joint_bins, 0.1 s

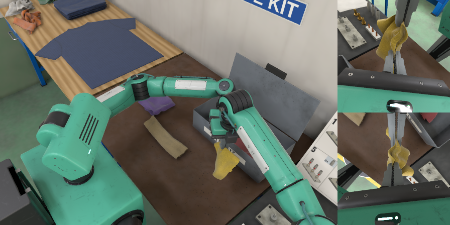R joints 106 39 -79 112 -71 99 -159, 493 -130 254, 4 8 -100, 82 -58 -1, 2. L joints 82 15 -73 76 138 -85 -73, 533 -97 198, -64 -61 -47, -69 72 0, 4. Torso joints 511. Base. Camera -7 -480 1012, 43 55 -71, 78 -63 -2

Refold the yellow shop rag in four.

128 128 128 128 128 128 128 0 128 128 128 128 128 128 128 13 128 128 128 128
